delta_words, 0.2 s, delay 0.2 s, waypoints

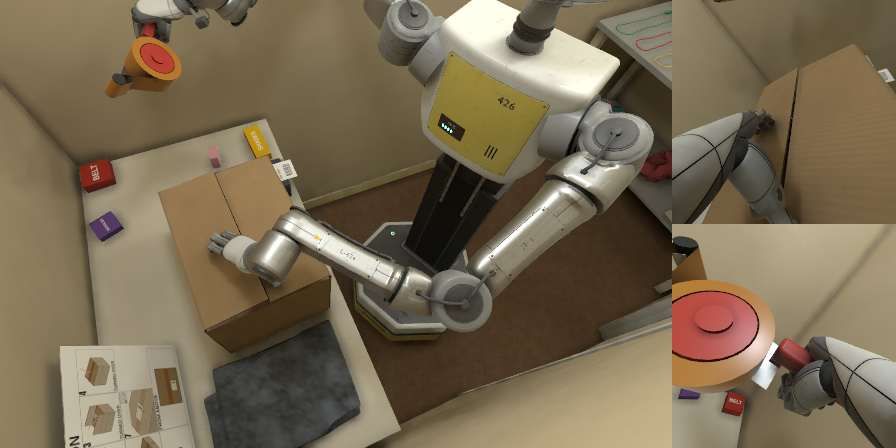R -450 626 848, -40 91 -5, -90 -41 -13, 0, tips 22 64 115, 22 42 73, 6 41 70, -11 39 65. L -183 846 365, -1 100 1, 83 1 -55, 104, tips 6 39 115, 25 -143 112, 6 -142 112, -11 -143 108. Base. Camera 1886, 2 87 49, 100 -2 0

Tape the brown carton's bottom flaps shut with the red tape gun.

R up 1 tipaway 0 open 1t501505497i499505483m499511499r498506489 L left 2 down 3 near 4 tipaway 0t500498502i500501500m500502502r500500500 B499502498
